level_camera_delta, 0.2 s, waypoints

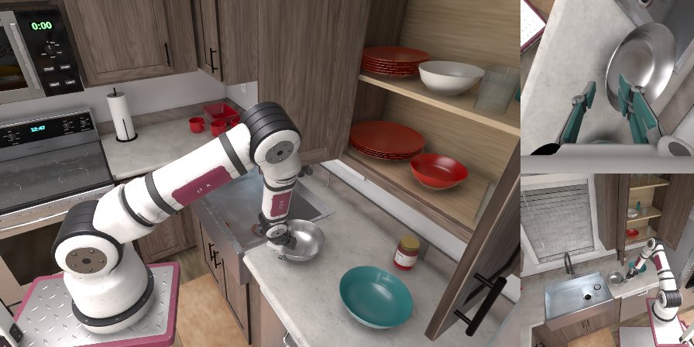R 83 818 760, 22 90 38, 44 -44 78, 38. Camera 912, 0 55 84, 100 1 0

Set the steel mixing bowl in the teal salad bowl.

R504515508500500500500
